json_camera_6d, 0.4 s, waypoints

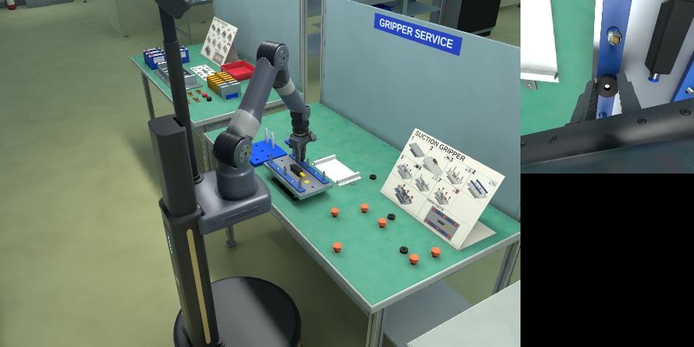R 179 -67 2039, 5 84 54, -62 45 -64, 28. Base. Camera 1140, -5 -84 -54
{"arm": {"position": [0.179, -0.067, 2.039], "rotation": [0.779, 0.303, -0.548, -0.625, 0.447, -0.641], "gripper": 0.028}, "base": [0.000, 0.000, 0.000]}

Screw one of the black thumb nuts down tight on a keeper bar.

{"arm": {"position": [0.179, -0.067, 2.039], "rotation": [-0.016, 0.539, -0.842, -0.999, 0.033, 0.040], "gripper": 0.000}, "base": [0.000, 0.000, 0.000]}
